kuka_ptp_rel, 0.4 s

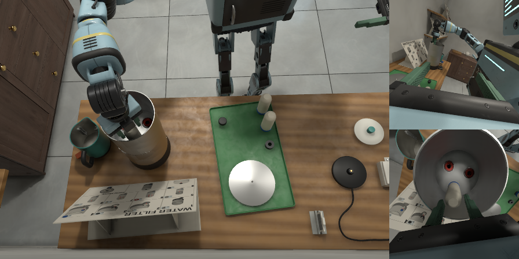R joints 128 56 -125 67 -72 88 155, 504 -515 331, -1 -1 -100, -51 86 0, 47. L joints 39 47 -1 123 -48 72 -30, 323 181 471, -7 -99 -9, -99 6 12, 110. Torso joints 512. Base. Camera 869 -331 1148, -37 1 -93, 18 98 -6

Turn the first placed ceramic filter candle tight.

R: PTP_REL {A1 -1.68, A2 0.71, A3 3.90, A4 -0.05, A5 -2.07, A6 1.73, A7 -44.75}
